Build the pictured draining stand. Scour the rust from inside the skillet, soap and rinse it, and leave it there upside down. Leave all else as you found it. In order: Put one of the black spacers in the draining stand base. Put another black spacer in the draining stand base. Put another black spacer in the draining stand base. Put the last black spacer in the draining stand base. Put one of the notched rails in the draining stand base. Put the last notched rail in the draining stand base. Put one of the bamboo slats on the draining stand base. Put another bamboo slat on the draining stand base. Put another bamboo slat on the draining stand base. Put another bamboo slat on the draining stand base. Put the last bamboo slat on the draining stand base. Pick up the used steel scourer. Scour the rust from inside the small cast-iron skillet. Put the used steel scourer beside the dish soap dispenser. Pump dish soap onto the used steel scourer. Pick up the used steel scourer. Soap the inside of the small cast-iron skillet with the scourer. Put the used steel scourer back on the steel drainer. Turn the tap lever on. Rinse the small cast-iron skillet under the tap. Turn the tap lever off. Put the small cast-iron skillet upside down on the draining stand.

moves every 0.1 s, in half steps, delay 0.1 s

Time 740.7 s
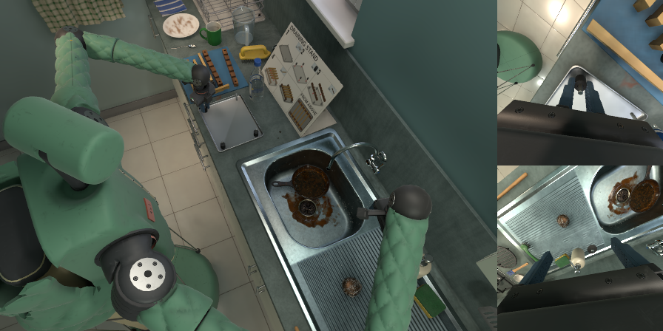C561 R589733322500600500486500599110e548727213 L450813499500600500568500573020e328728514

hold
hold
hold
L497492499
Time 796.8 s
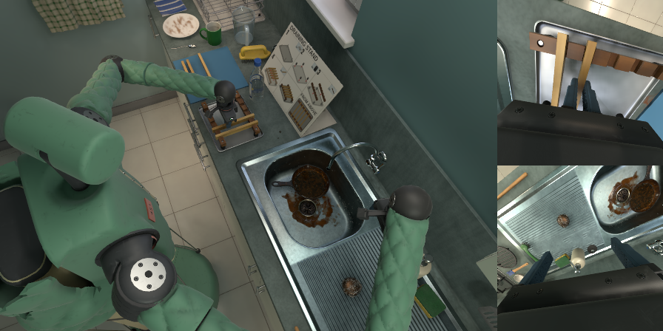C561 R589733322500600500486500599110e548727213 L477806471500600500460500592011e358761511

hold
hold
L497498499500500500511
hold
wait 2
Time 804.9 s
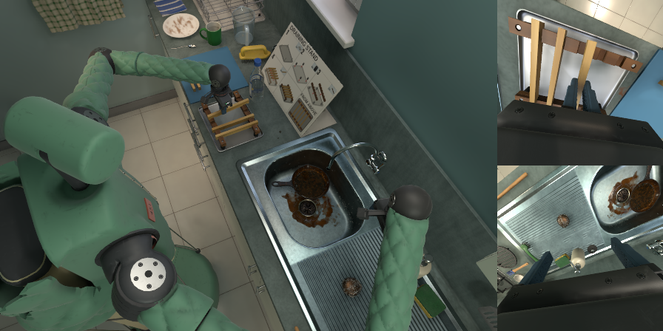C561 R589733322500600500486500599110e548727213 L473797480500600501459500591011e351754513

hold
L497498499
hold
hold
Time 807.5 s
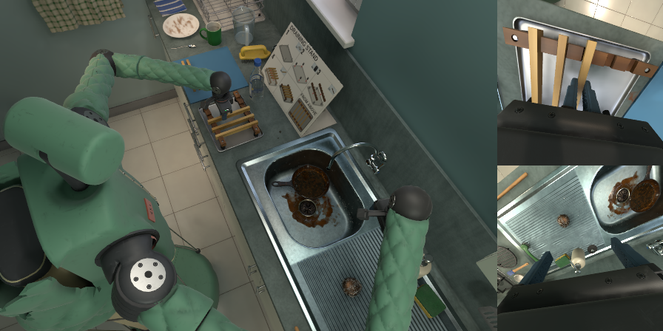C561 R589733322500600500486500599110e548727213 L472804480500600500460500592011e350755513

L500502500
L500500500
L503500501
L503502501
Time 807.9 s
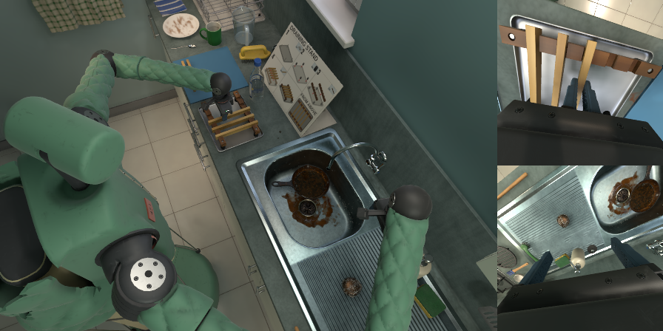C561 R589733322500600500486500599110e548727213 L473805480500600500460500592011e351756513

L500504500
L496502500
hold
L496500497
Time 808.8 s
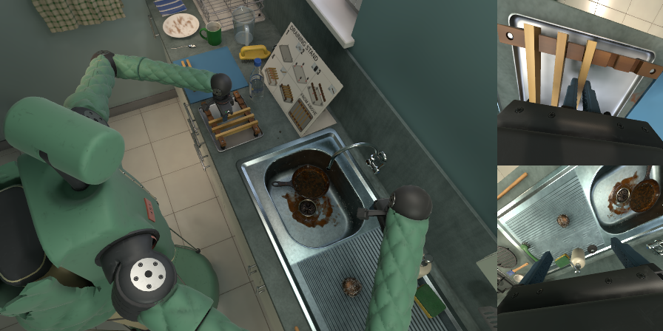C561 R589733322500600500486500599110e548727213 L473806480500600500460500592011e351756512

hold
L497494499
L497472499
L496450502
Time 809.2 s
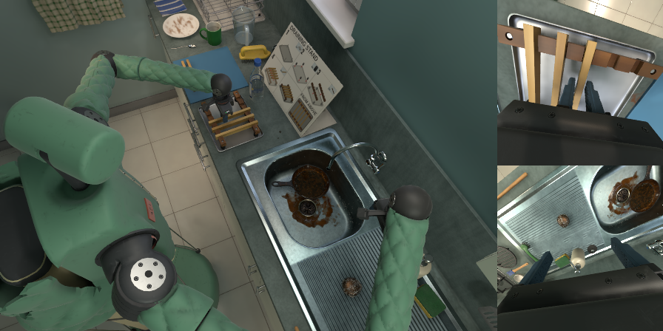C561 R589733322500600500486500599110e548727213 L473806480500600500460500592020e351756513

L491442513500492500500
L482450531500480500500
L466472558500462500500
L453494580500448500500
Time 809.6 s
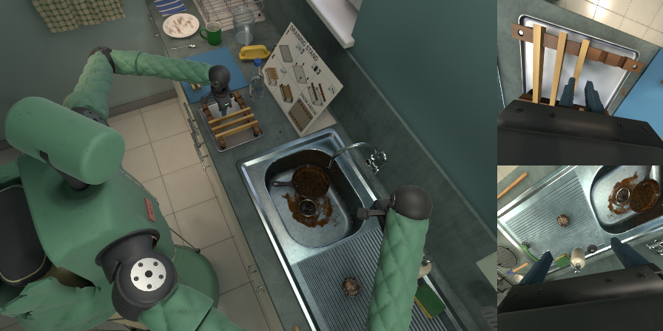C561 R589733322500600500486500599110e548727213 L471795485500600500451500587020e346749514

L448506592500442500500
L447506594500440500500
L449506589500442500500
L448506592502440499500
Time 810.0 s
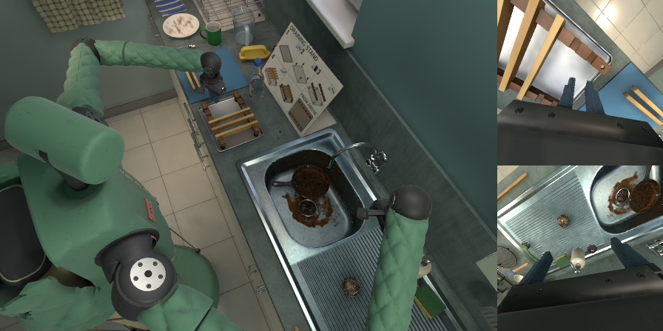C561 R589733322500600500486500599110e548727213 L460797504500600500419500559020e333737514

L448506592502440499500
L449504589500442500500
L446506593500440500500
L448504592502440499500
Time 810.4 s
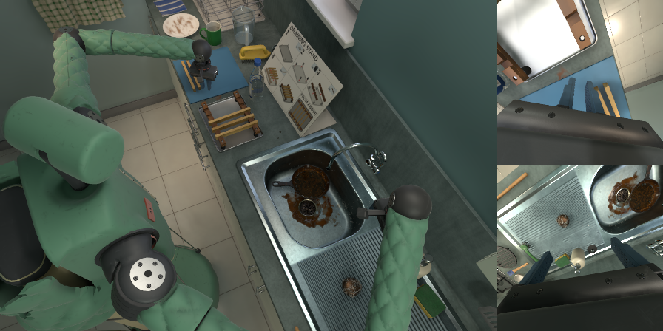C561 R589733322500600500486500599110e548727213 L449799523500600500402500519020e323723513

L449504589503442501500
L449504589501442502500
L458504575500450500500
L465502558502460499500
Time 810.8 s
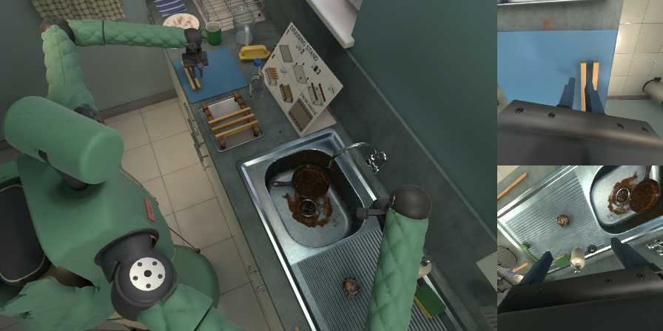C561 R589733322500600500486500599110e548727213 L439800543499600500403499476020e319715512

L480500531502478499500
L491496509
hold
hold
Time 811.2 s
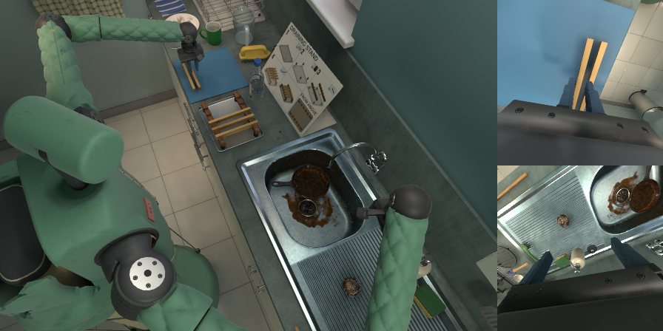C561 R589733322500600500486500599110e548727213 L436801549500600500407500463020e318713512

hold
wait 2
L500496496
hold
hold
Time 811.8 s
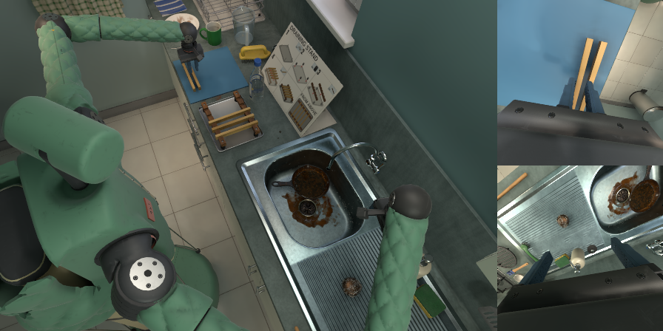C561 R589733322500600500486500599110e548727213 L436801549500600500407500463020e318713512

hold
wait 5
L498516496
L499536494
L499542494
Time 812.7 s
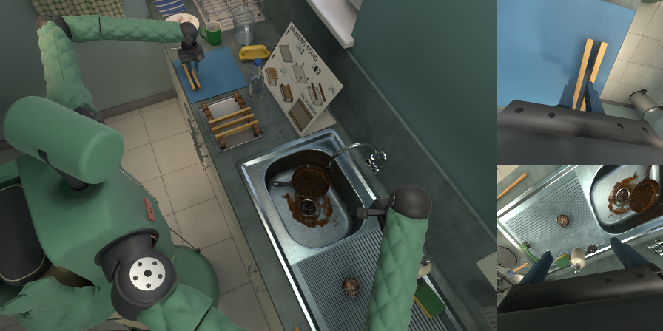C561 R589733322500600500486500599110e548727213 L436804548500600500407500463020e319715512

L499536498500498500500
L499532498
L498526496
L498512496
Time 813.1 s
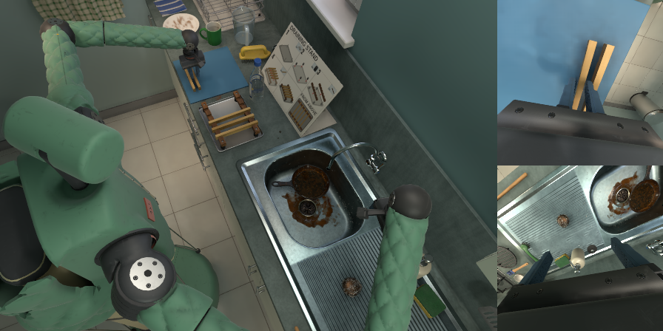C561 R589733322500600500486500599110e548727213 L436812548500600500407500463020e320719512

L498502496
hold
L499496498500500500480
L499496498
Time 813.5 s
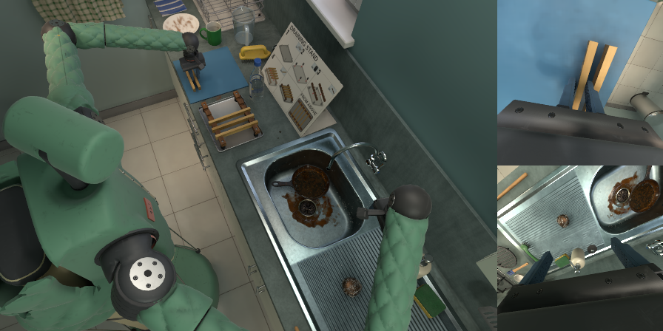C561 R589733322500600500486500599110e548727213 L436813548500600500407500463020e320720512

hold
hold
hold
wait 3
L498474496
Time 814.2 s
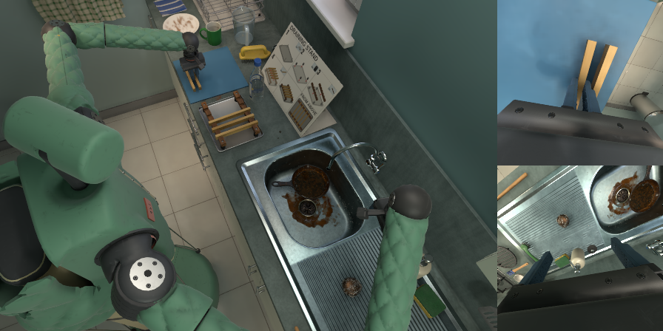C561 R589733322500600500486500599110e548727213 L436813548500600500407500462011e320720512

L499450494
L507428483
L515424468500504500500
L526438451500520500500
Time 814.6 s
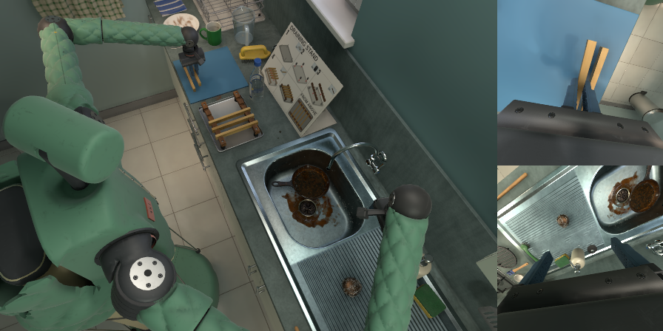C561 R589733322500600500486500599110e548727213 L438801545500600500407500464011e319714512

L534460435500540500500
L540482424500554500500
L542494420500562500500
L545496416500566500500
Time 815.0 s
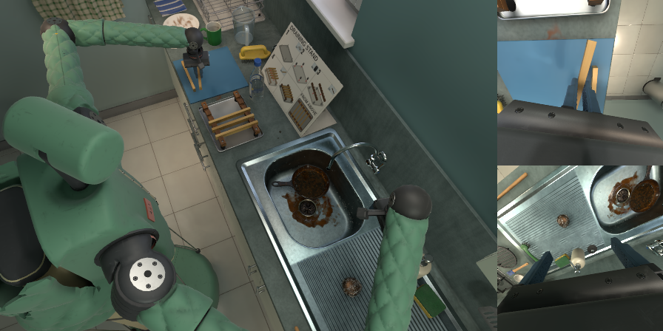C561 R589733322500600500486500599110e548727213 L446796530500600500400500499011e322720513

L545498416500566500500e544568507
L543498417500566500500
L544498415500566500500
L546498414500566500500
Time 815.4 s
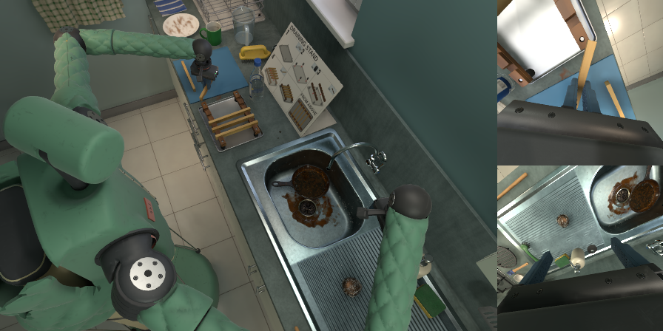C561 R589733322500600500486500599110e548727213 L456797513500600501412500547011e329732514

L545498416500564500500
L543498417500564500500
L541498423500562500500
L535498433500554500500
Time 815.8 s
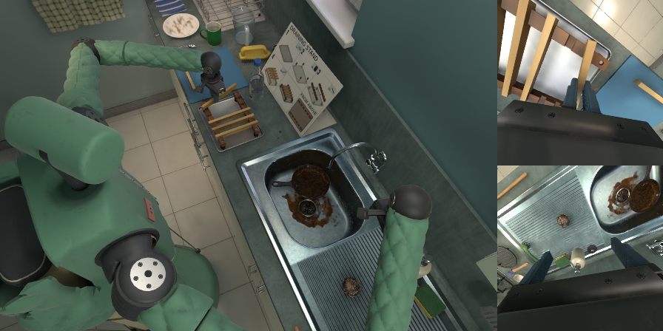C561 R589733322500600500486500599110e548727213 L465797496500600501442500582011e340744514

L526498446500542500500
L512498471499522498500
hold
L497498499
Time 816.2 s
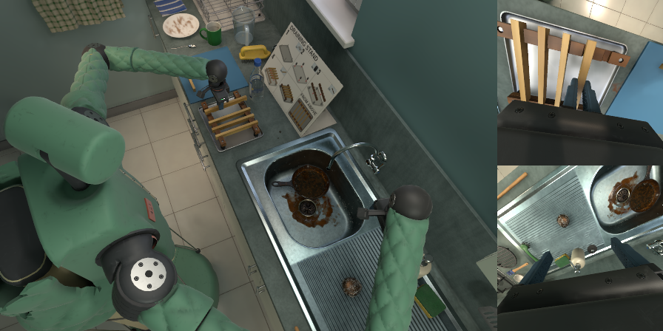C561 R589733322500600500486500599110e548727213 L469797489501600500460500592011e345748514

hold
hold
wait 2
L498500501
hold
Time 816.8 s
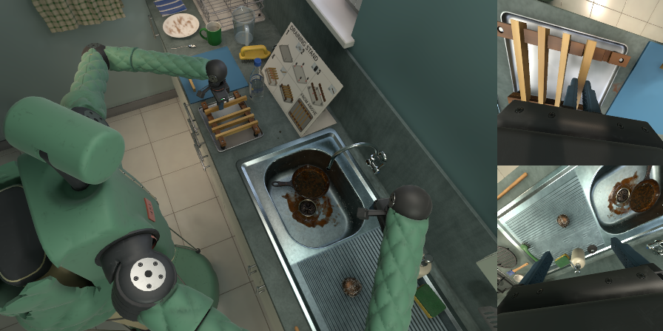C561 R589733322500600500486500599110e548727213 L469797489501600500460500591011e345748514

hold
hold
hold
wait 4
L495514496501500502500
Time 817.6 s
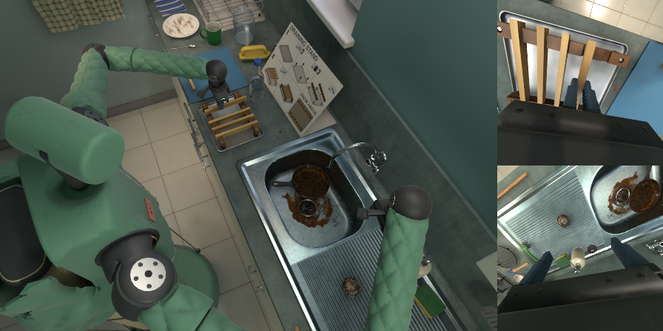C561 R589733322500600500486500599110e548727213 L469797489501600500460500591011e345748514

L495530494499502503500
L495526496
L497510499500500500500
L498500501
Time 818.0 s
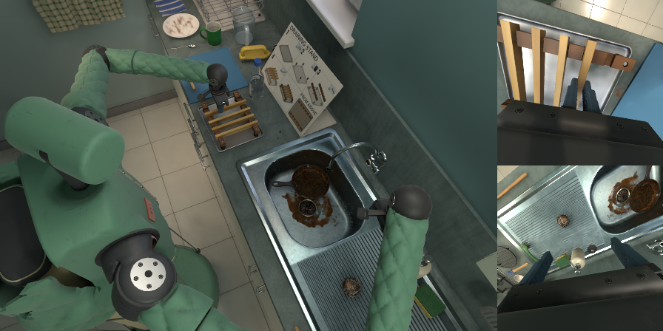C561 R589733322500600500486500599110e548727213 L469802489499600500460500592011e345750513

L498498501
L497498504
L496498505
L496502502
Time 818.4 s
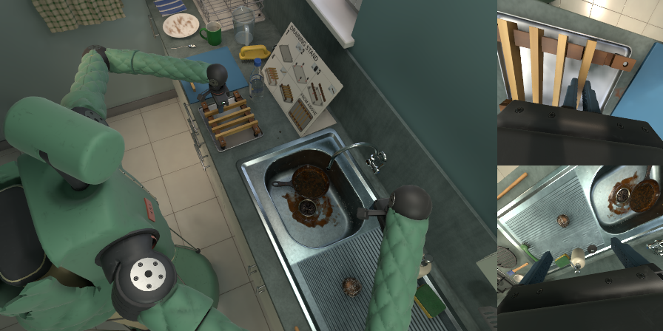C561 R589733322500600500486500599110e548727213 L468803489499600499460500592011e344750513

L497508499
L499512498
L499510498
L500502500
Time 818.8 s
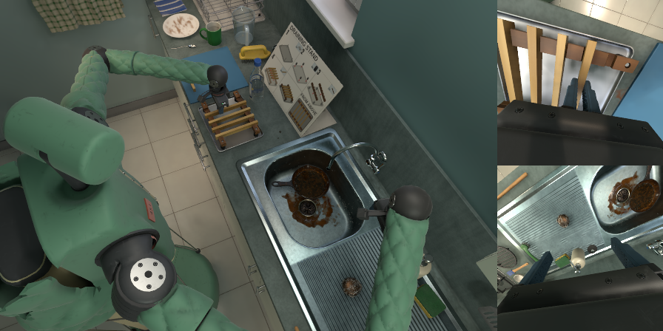C561 R589733322500600500486500599110e548727213 L469805489500600500460500592011e344751513

L500500500
L503500501
L503500501
L500502500
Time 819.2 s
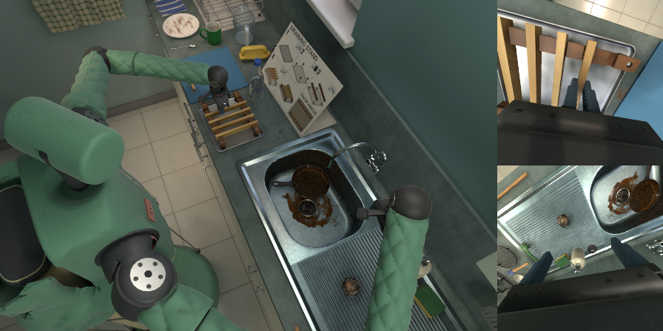C561 R589733322500600500486500599110e548727213 L469805489499600500460500592011e345752513

L497504499
hold
hold
L496500497500500500511
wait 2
L497500499
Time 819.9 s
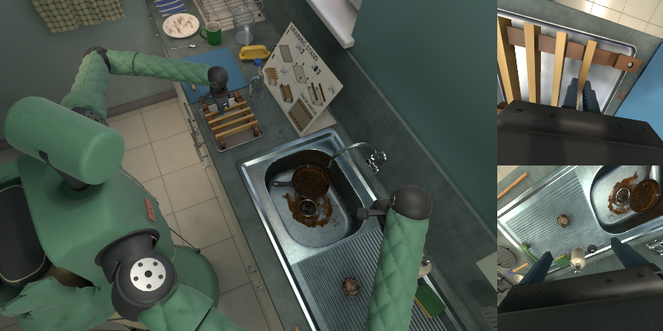C561 R589733322500600500486500599110e548727213 L469806489500600500460500592011e345752513

hold
hold
L497492499
L497470499
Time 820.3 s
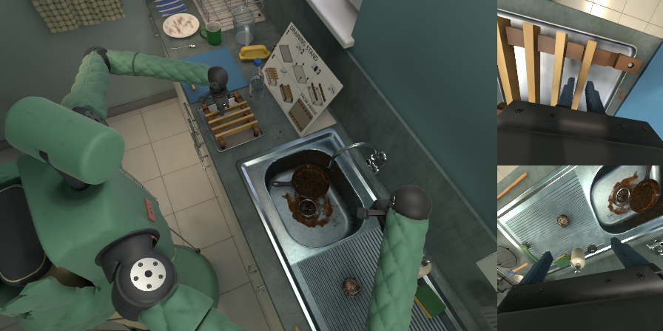C561 R589733322500600500486500599110e548727213 L469806489500600500460500592022e345751513

L496448502500498500500
L489442514500488500500
L475454531500474500500
L457478556500456500500
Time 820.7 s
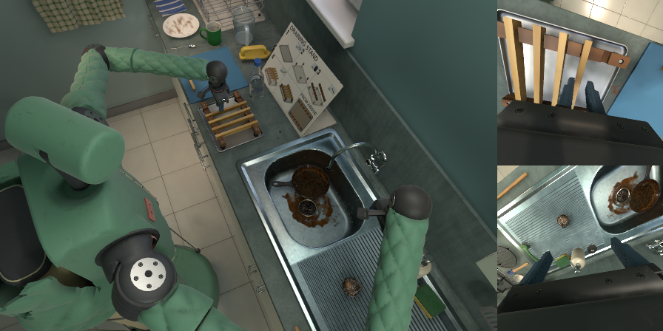C561 R589733322500600500486500599110e548727213 L468797492500600500455500589022e342746514

L442498576500440500500
L435506589500432500500
L437508588500432500500
L435508589502430499500
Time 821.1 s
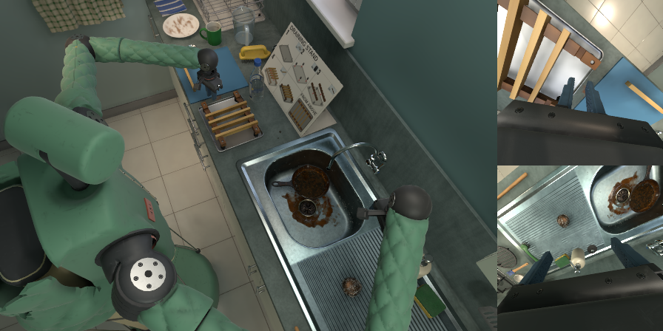C561 R589733322500600500486500599110e548727213 L456796508500600499421500561022e328731514

L435508585500430500500
L436506586500432500500
L438504585502432499500
L436506586503430501500
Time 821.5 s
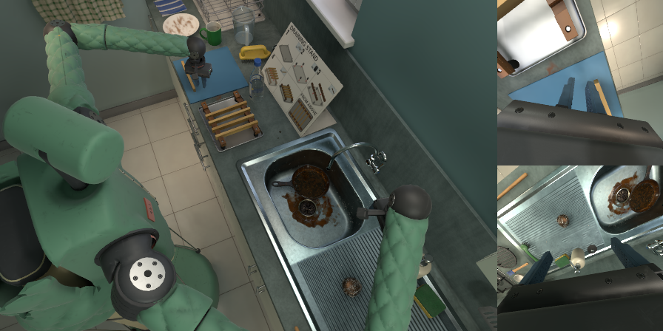C561 R589733322500600500486500599110e548727213 L443799527500600499401500515022e319714512

L437506584501432502500
L447504572500442500500
L460502554502458499500
L477500530502476499500
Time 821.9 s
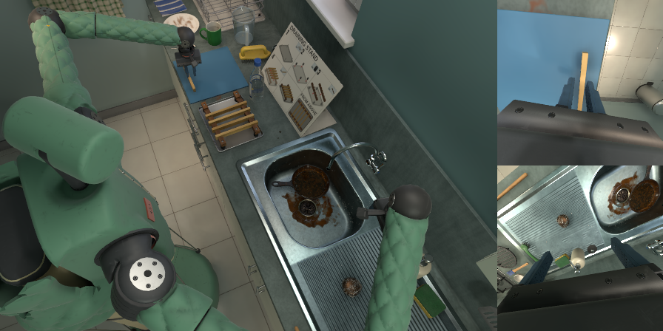C561 R589733322500600500486500599110e548727213 L431801543500600499405500470022e315703511

hold
hold
hold
hold
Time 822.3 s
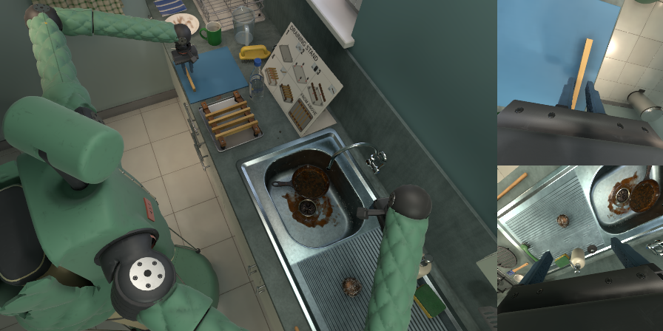C561 R589733322500600500486500599110e548727213 L429801546500600500407500463022e315702511

hold
L498496496
L497494495
hold
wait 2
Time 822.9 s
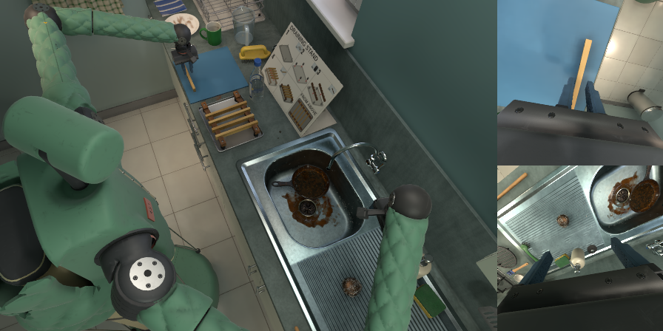C561 R589733322500600500486500599110e548727213 L429801546500600500407500464022e315702511

hold
hold
L499496498
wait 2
L498518496
L498538496
L498544496
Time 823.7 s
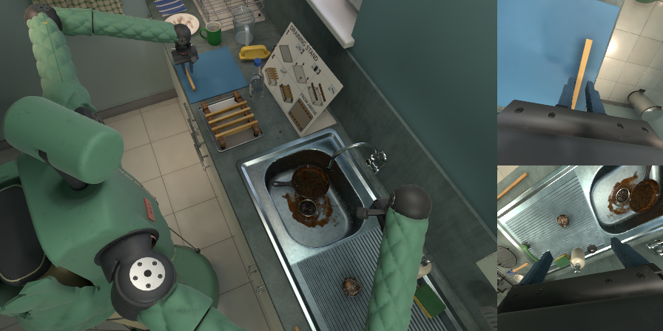C561 R589733322500600500486500599110e548727213 L429804546500600500407500464022e316705511

L498536496
L498530496
L500524496
L500512496
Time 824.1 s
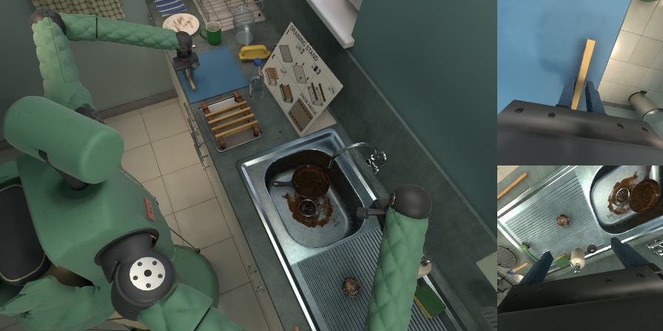C561 R589733322500600500486500599110e548727213 L429812546500600500407500464022e317709511

L498502496
hold
L497496499500500500478
hold
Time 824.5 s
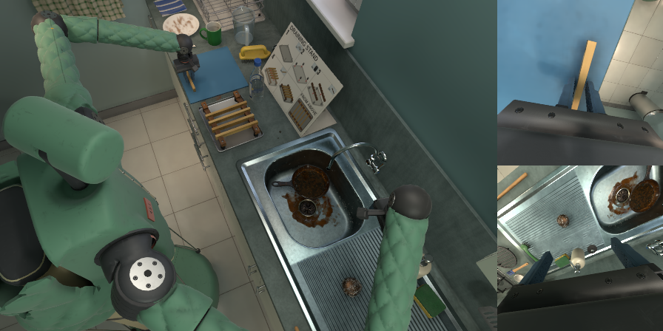C561 R589733322500600500486500599110e548727213 L429813546500600500407500464022e317710511

L499496498
hold
hold
hold
L498474496
